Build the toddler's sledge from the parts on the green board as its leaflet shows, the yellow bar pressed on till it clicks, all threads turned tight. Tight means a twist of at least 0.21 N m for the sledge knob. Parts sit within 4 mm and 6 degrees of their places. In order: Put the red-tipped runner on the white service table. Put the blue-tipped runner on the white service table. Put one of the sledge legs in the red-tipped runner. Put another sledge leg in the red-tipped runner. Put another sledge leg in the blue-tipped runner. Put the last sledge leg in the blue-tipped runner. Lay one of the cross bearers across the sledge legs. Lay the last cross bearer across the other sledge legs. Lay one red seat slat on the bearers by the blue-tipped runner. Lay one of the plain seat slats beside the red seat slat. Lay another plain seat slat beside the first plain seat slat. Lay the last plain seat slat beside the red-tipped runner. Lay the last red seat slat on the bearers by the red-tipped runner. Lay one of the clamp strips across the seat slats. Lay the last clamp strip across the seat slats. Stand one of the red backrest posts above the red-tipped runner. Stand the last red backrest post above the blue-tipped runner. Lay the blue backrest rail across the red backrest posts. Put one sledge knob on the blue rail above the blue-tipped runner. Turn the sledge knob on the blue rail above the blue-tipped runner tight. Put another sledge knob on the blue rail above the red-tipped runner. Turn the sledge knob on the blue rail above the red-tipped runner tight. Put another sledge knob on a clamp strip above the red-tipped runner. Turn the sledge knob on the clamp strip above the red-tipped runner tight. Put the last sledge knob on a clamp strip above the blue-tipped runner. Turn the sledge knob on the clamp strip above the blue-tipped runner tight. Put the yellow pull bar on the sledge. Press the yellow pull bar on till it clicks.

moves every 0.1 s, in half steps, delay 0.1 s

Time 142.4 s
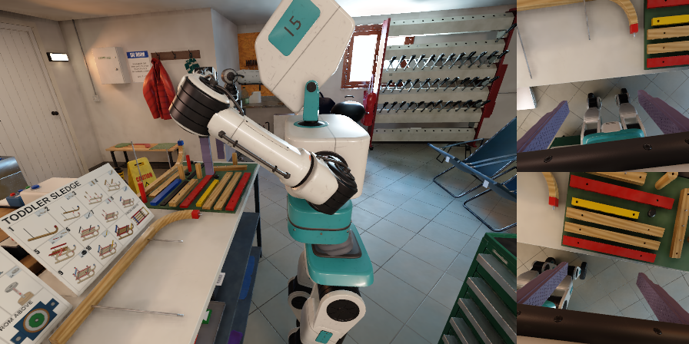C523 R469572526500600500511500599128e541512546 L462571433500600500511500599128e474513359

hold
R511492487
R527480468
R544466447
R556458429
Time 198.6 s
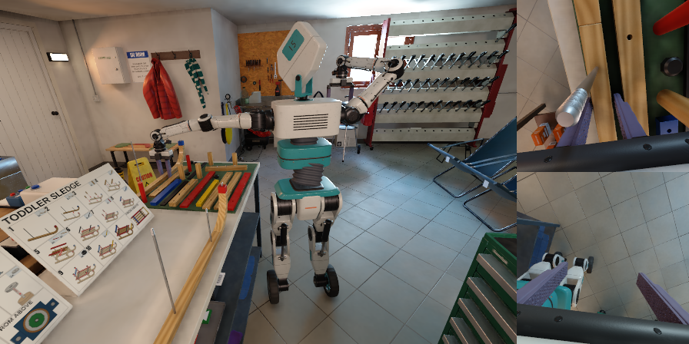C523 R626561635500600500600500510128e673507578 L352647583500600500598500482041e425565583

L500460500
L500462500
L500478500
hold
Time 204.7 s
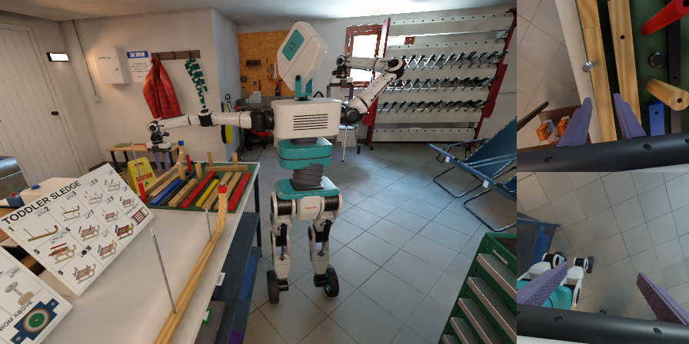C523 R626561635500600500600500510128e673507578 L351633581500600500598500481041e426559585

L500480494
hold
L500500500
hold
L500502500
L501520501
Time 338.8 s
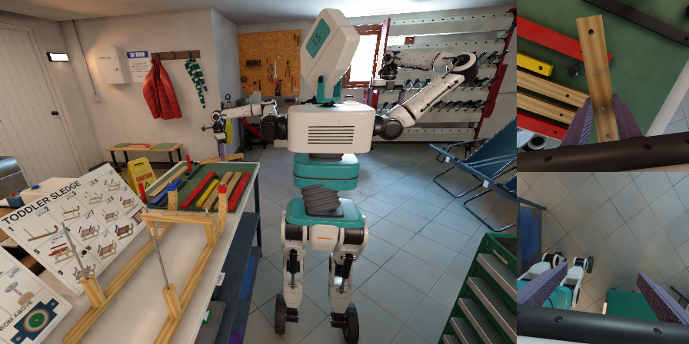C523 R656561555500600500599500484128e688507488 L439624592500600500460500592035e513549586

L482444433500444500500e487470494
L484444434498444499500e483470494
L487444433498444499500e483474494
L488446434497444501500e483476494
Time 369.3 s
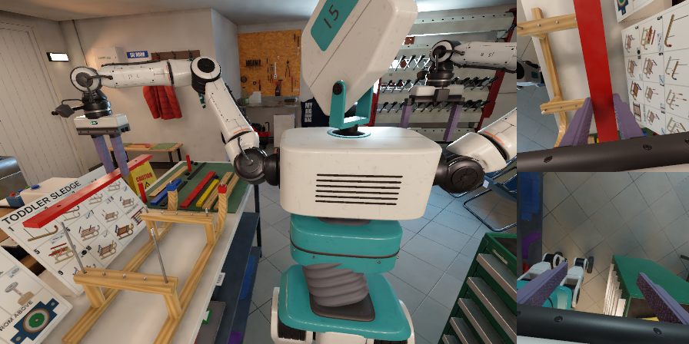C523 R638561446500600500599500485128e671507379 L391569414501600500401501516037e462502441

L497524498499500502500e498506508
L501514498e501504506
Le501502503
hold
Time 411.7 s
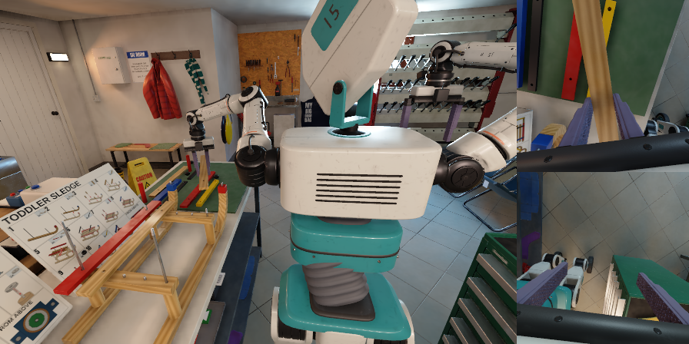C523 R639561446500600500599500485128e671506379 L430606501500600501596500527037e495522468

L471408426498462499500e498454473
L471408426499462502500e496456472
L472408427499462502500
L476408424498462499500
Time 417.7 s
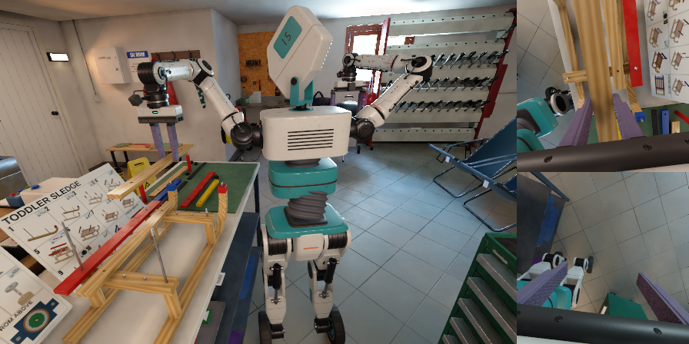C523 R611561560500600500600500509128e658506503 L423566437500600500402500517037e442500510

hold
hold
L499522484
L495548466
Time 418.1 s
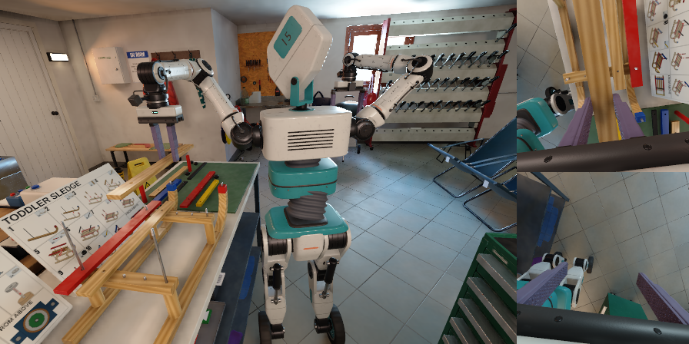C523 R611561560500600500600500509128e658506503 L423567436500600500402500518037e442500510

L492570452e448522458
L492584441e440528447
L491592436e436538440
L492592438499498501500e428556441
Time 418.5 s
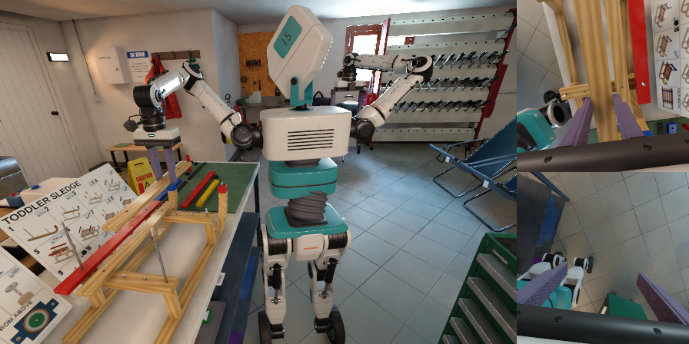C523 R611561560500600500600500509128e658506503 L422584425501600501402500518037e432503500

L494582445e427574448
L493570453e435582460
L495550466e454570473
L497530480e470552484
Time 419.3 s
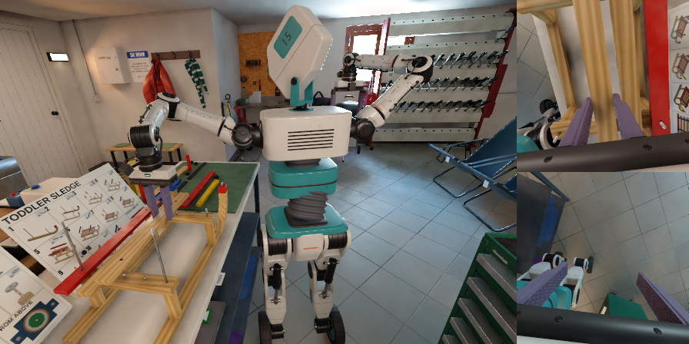C523 R611561560500600500600500509128e658506503 L420607411500600500401500517037e412528485

L499520490e490524493
L500518494e493518496
L500510497e496512499
Le499504499
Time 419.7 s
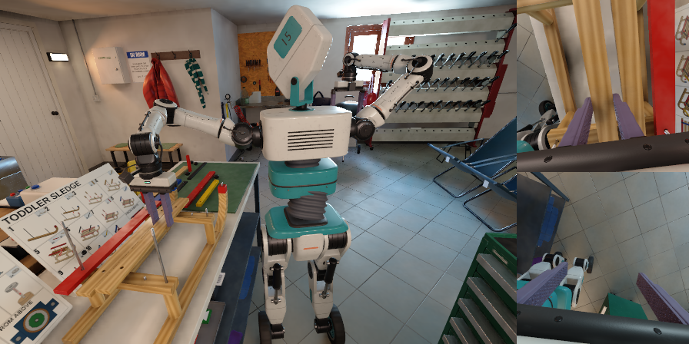C523 R611561560500600500600500509128e658506503 L419611409500600500401500517037e409533483

L500500500
hold
hold
L500500497
hold
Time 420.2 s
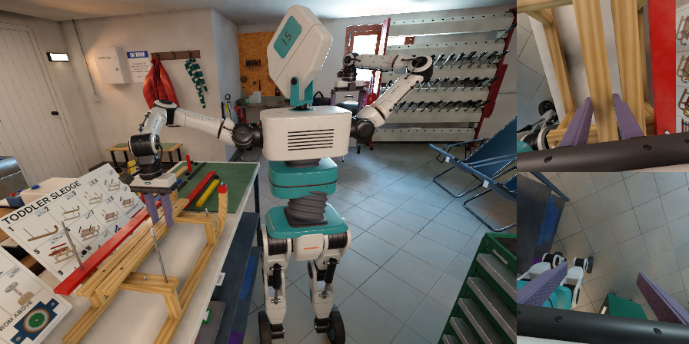C523 R611561560500600500600500509128e658506503 L419611409500600500401500517037e409534483

L500502497
L501506499
L501508499
L500508500
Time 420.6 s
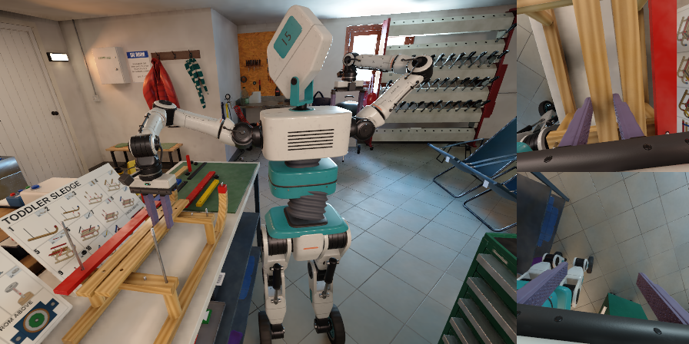C523 R611561560500600500600500509128e658506503 L419612408500600500401500517037e409534482

L500508500
L500508500
hold
hold
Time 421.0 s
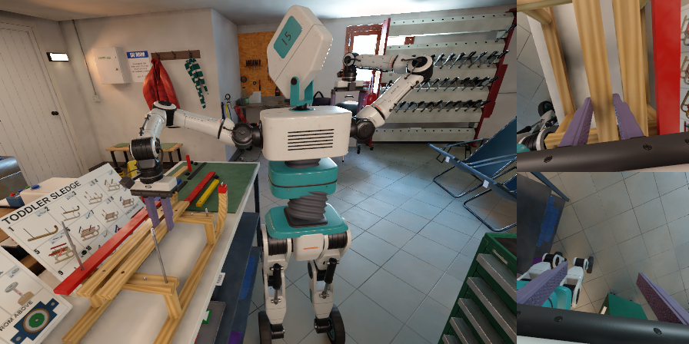C523 R611561560500600500600500509128e658506503 L419614408500600500401500517037e409535482

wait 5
L499500499
L499502499
hold
hold
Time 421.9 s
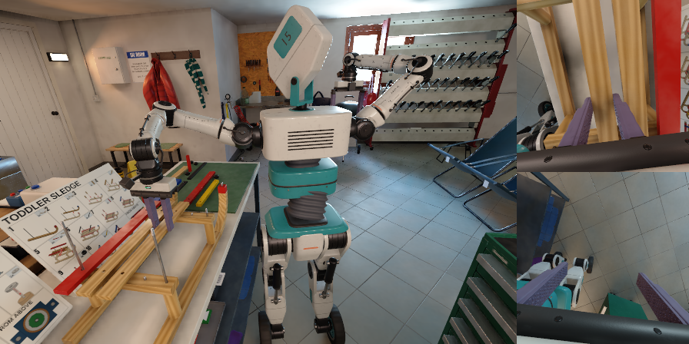C523 R611561560500600500600500509128e658506503 L419615408500600500401500517037e409535482

hold
L501500499500500500510
L501500499500500500509
hold
L500498500
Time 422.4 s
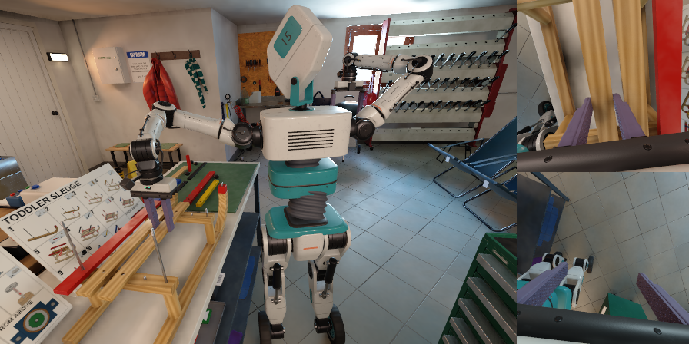C523 R611561560500600500600500509128e658506503 L419615408500600500401500517046e408535481

hold
hold
L500484500
L500454500
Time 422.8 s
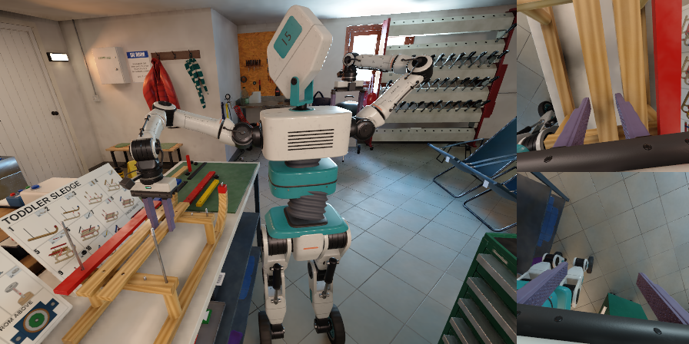C523 R611561560500600500600500509128e658506503 L419613408500600500401500517046e409535482

L500436500
L500434503
L501452501
L500480500
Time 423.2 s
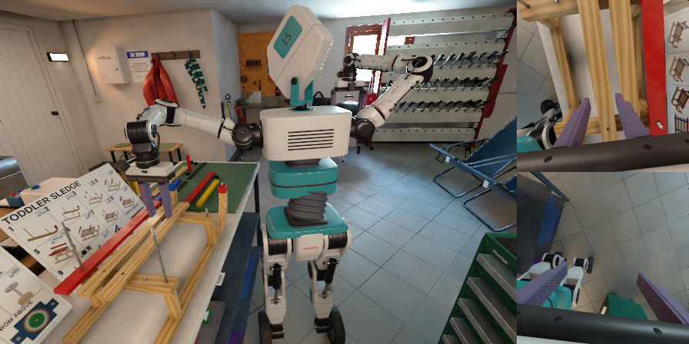C523 R611561560500600500600500509128e658506503 L419601408500600500401500517046e409533483

hold
L500502500
hold
L494500514500510500500
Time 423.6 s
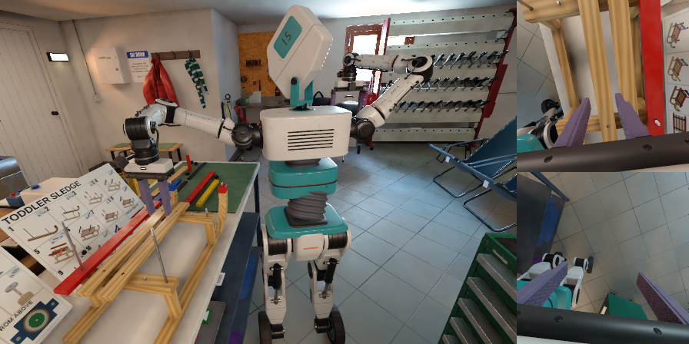C523 R611561560500600500600500509128e658506503 L419600408500600500401500517046e409533483

L483500542500526500500
L474498568499540499500
L467498586499550499500
L464500594500556500500
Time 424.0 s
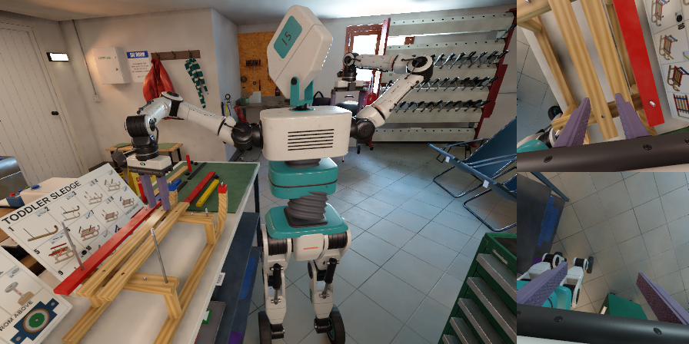C523 R611561560500600500600500509128e658506503 L415600419500600499408501539046e412528492

L464500594501558501500
L464500594501556499500e550470574
L464500594501556499500
L464500594503556500500
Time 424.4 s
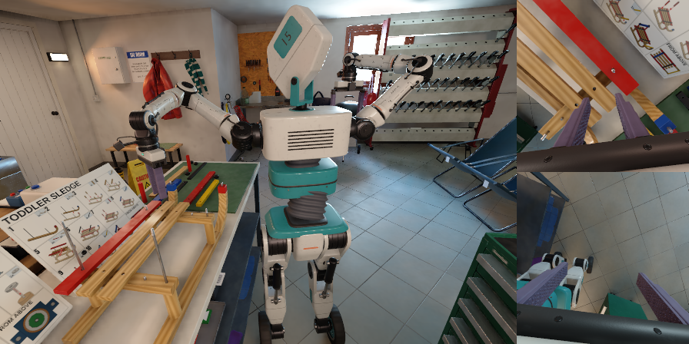C523 R611561560500600500600500509128e658506503 L407600441501600499434501575046e423520511

L462500593503556500500
L461500594500556500500
L462500596500556500500
L464500594503558500500
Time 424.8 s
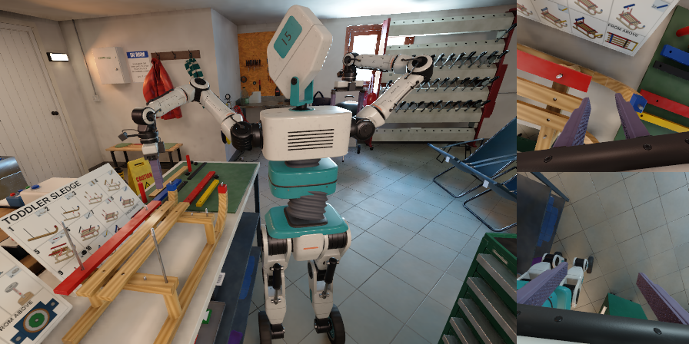C523 R611561560500600500600500509128e658506503 L399600462501600499472501596046e434517525

L464500594503558500500e542488526
L464500594503556500500e539490523
L464500594501556501500e532494519
L462500596501556501500e527498516
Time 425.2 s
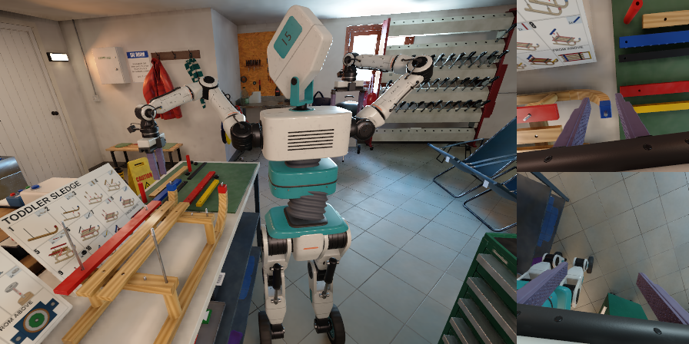C523 R611561560500600500600500509128e658506503 L391600483501600499517501599046e444516532

L461502594503556500500e518500513
L462506593501556499500e510504510
L464514594500556500500e506506509
L464524594501556501500
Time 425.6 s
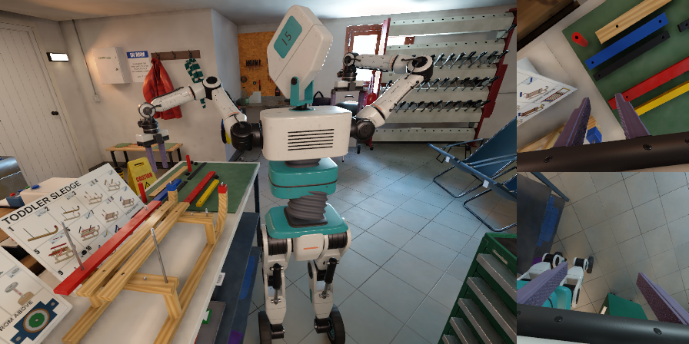C523 R611561560500600500600500509128e658506503 L382601504501600499557500582046e448517535

L464534594503556500500
L462546593503556500500
L461556594501558501500
L462564593501556501500e472542505
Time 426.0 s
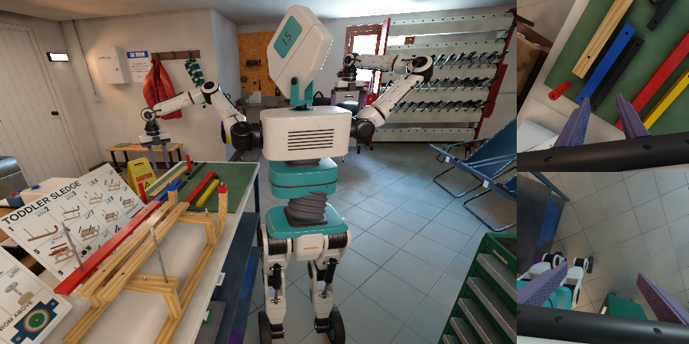C523 R611561560500600500600500509128e658506503 L374610526501600499587500549046e446522538

L462568593503556500500e465548501
L462570593503556500500e462560501
L462570590501554501500e459570498
L465562579503548503500
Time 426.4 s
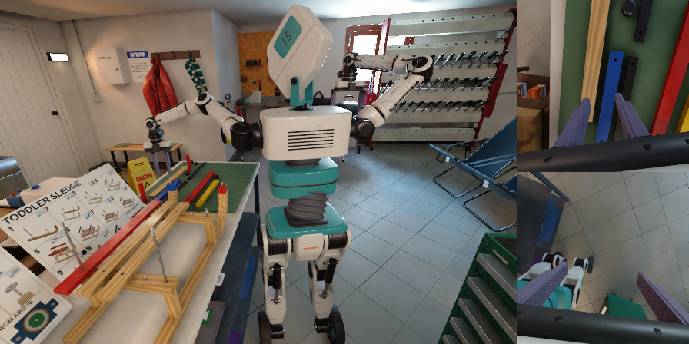C523 R611561560500600500600500509128e658506503 L367625547501600499600499507046e438534539

L472548561504536501500
L483530537503522500500
L491512514501510501500
hold
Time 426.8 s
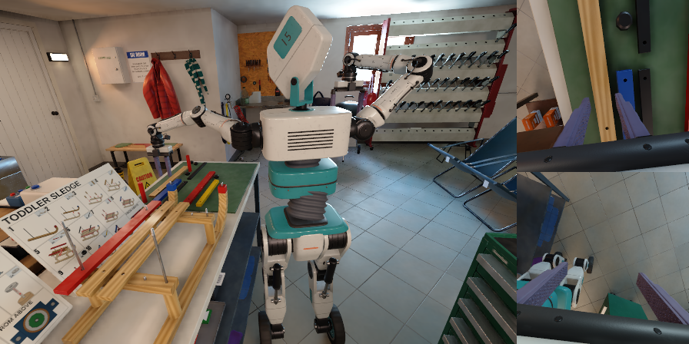C523 R611561560500600500600500509128e658507503 L362634559501600499599499483046e431548537

hold
hold
L500524497
L499544496
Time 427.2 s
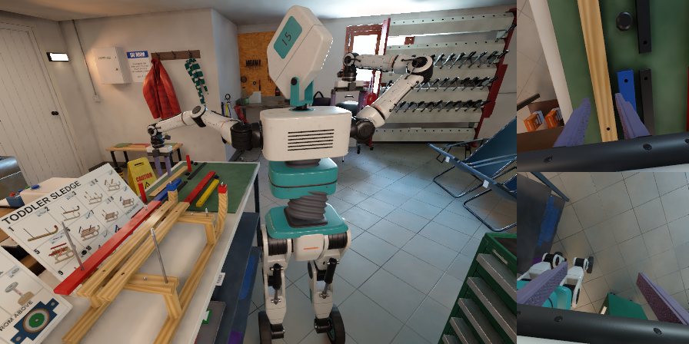C523 R611561560500600500600500509128e658507503 L362634559500600500599500483046e431548537

L499546496
L499536499
L500532500
L500530500
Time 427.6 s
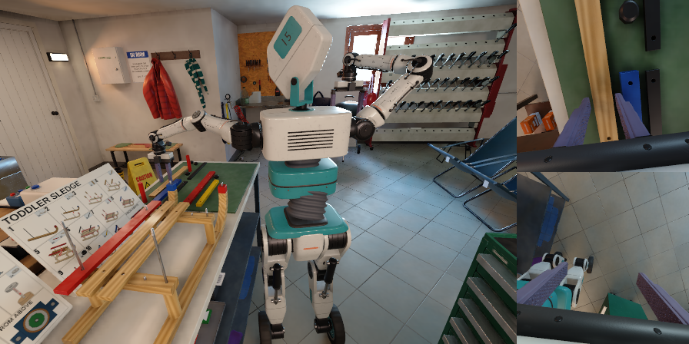C523 R611561560500600500600500509128e658507503 L362644558500600500599500483046e430553537

L500520500
hold
hold
L500500500500500500460
L500500500500500500460
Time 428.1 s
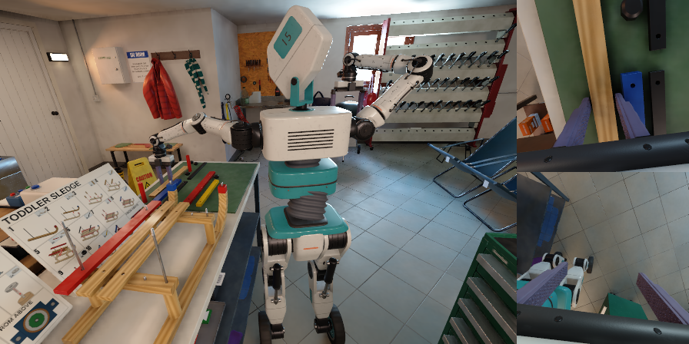C523 R611561560500600500600500509128e658507503 L362647558500600500599500483046e430556537

L500500500500500500460
hold
L500500500500500500490
L500500500500500500490
L500500500500500500490
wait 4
L500476500e504476499
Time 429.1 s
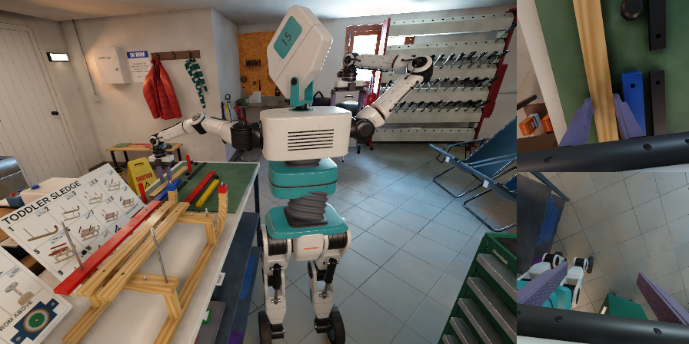C523 R611561560500600500600500509128e658507503 L362647558500600500599500483037e430556537

L500452500e506462500
L501446501e506464500
L500454500
L500474500
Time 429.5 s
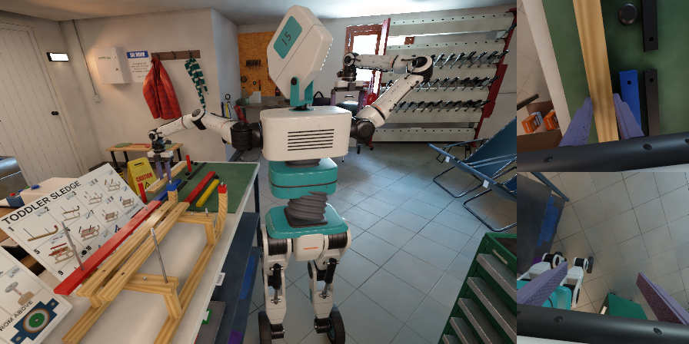C523 R611561560500600500600500509128e658506503 L362638558500600500599500483037e431549537

L500492500
hold
hold
L504472482501488501500
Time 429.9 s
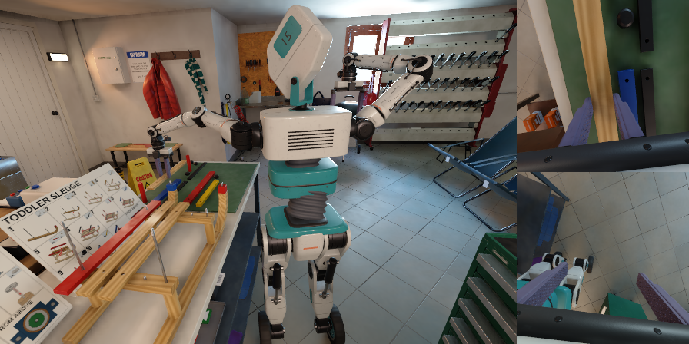C523 R611561560500600500600500509128e658506503 L362636558500600499599500483037e431548537

L513444462501476501500
L519418448500468500500
L522404437499462499500e530424496
L523400432499458499500e528424489
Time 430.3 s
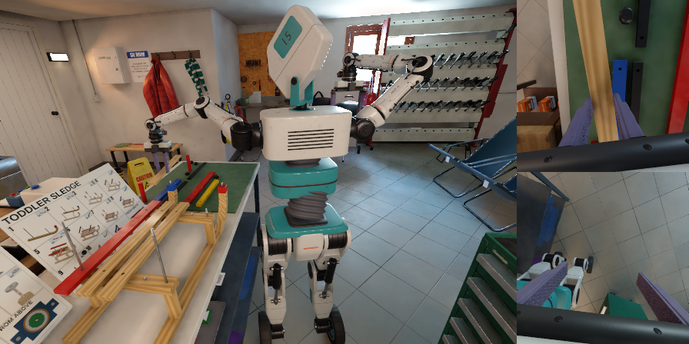C523 R611561560500600500600500509128e658506503 L364622549499600500600501503037e436538539

L523398430499458499500e531432486
L523398430499458499500e528440486
L523398430499458499500e526446483
L523398430499456499500e523452480
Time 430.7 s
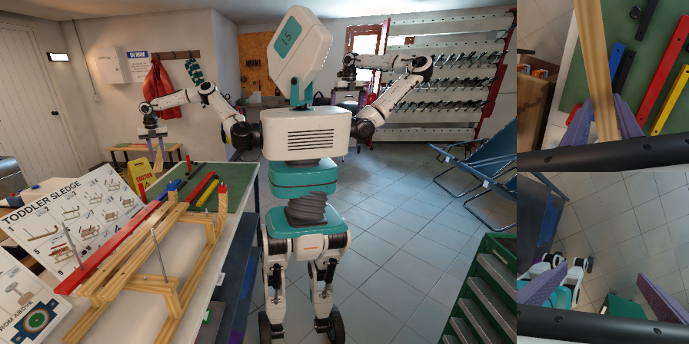C523 R611561560500600500600500509128e658506503 L369600533499600500594500535037e443522536

L525398431499456499500e521456479
L525400428499456499500
L526404424499454499500
L528412417499450499500
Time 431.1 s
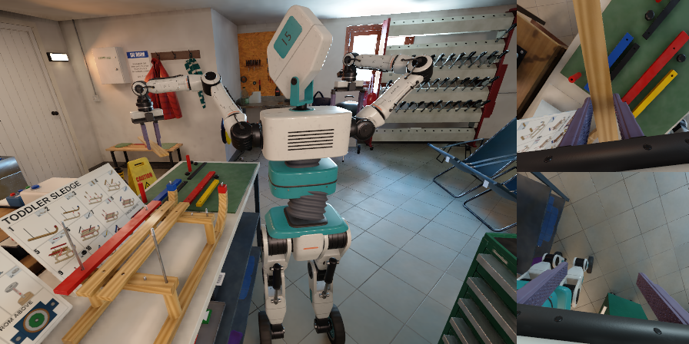C523 R611561560500600500600500509128e658506503 L375577517500600500577500564037e448512531

L528422411499446499500e506470472
L529440407500444497500e500474472
L531458406500444500500e497482477
L531478406500442500500e495490483
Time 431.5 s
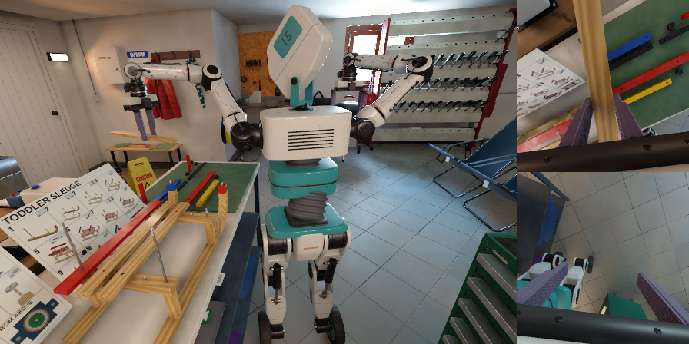C523 R611561560500600500600500509128e658506503 L381562497501600501543499590037e450505525

L531490408499442499500e487496484
L529496407499444499500e483498483
L529500407497444500500e479500481
L531500406499442501500e475500477
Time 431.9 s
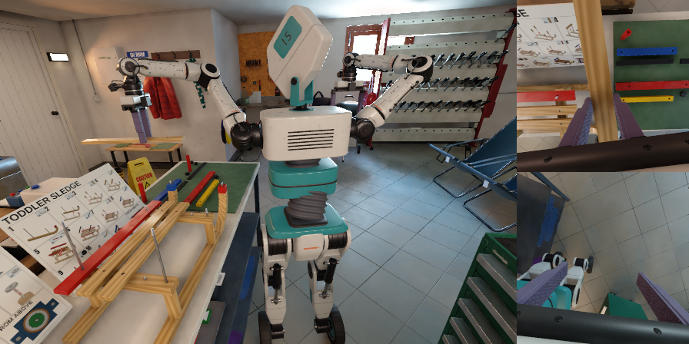C523 R611561560500600500600500509128e658506503 L388560476501600501500499600037e447503521

L531498406500442500500e471500470
L531498406499444499500e468500464
L531500406499444499500e468500461
L531500406497444500500e467502457
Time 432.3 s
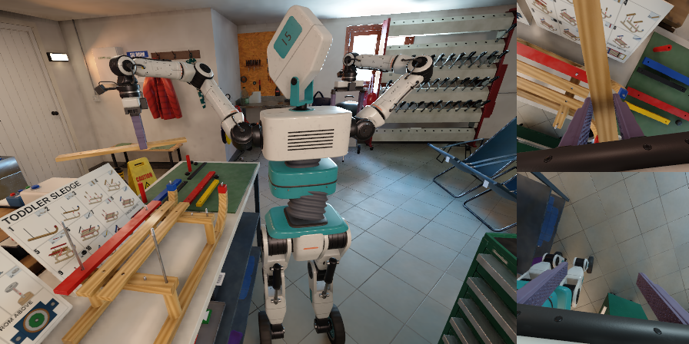C523 R611561560500600500600500509128e658507503 L395560455501600501456499590037e441503514

L531500406497444500500e467504452
L529498407499442501500e465504444
L529500407500442500500e468504439
L531506406499444499500e470506435
